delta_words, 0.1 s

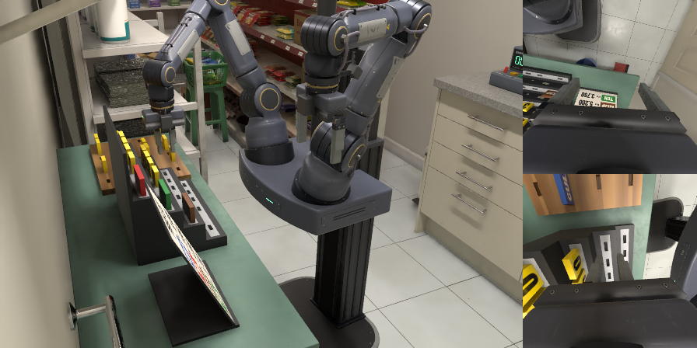R -276 565 1289, 0 100 -1, 92 0 39, 26. L 117 393 911, 0 100 0, 49 0 -87, 110. Base. Camera 724, 0 45 89, 100 0 0

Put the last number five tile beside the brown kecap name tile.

R left 20 down 1 away 50 tipaway 0 L right 0 tipaway 0 B500500500
